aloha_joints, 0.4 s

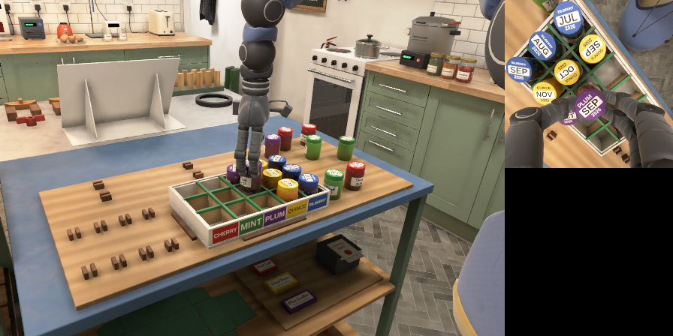R joints 6 123 -41 127 -45 8 40, 382 -676 130, 0 0 -100, 23 97 0, 40, tips 0 -32 176, 15 31 178, -15 30 178. Torso joints 711. Base. Camera 424 172 525, -5 -90 -43, -100 3 5
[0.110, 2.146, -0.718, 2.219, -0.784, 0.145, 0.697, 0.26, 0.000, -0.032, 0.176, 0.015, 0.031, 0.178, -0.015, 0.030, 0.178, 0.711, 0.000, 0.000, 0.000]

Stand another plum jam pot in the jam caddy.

[0.080, 2.088, -0.726, 2.204, -0.777, 0.086, 0.688, 0.17, 0.000, -0.012, 0.169, 0.015, 0.013, 0.173, -0.015, 0.015, 0.173, 0.711, 0.000, 0.000, 0.000]
